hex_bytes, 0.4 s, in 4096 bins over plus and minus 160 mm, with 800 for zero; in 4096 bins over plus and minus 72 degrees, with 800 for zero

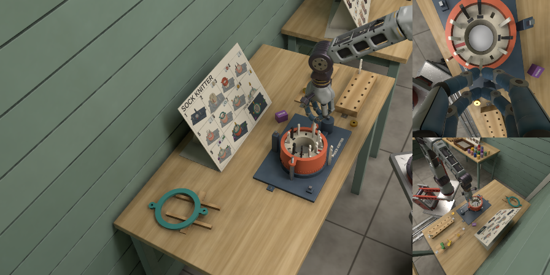R 270 1146 1157, 1 100 0, -68 1 73, 0, tips 18 -8 146, 18 7 146, -18 4 145, -18 -5 145. Camera 1335, -7 72 69, 99 10 0

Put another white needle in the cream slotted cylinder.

8008049A8800800800FFF800800800800800800800800800800800800
